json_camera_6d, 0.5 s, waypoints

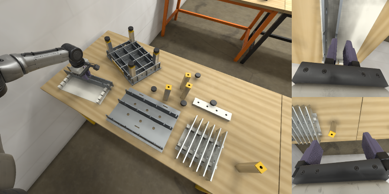R 539 151 370, 0 50 87, 92 34 -19, 94. L -359 -128 763, 0 50 86, -39 80 -46, 18. Base. Head 23 60. Camera 706, 0 -50 -87
{"right": {"position": [0.539, 0.151, 0.370], "rotation": [0.389, -0.800, 0.457, 0.921, 0.337, -0.194], "gripper": 0.094}, "left": {"position": [-0.359, -0.128, 0.763], "rotation": [0.923, 0.332, -0.196, -0.386, 0.798, -0.462], "gripper": 0.018}, "base": [0.000, 0.000, 0.000], "head": [0.401, 1.051]}

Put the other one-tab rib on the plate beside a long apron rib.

{"right": {"position": [0.539, 0.151, 0.370], "rotation": [0.389, -0.799, 0.458, 0.921, 0.337, -0.195], "gripper": 0.094}, "left": {"position": [-0.394, -0.141, 0.771], "rotation": [0.924, 0.330, -0.193, -0.382, 0.801, -0.461], "gripper": 0.018}, "base": [0.000, 0.000, 0.000], "head": [0.401, 1.051]}
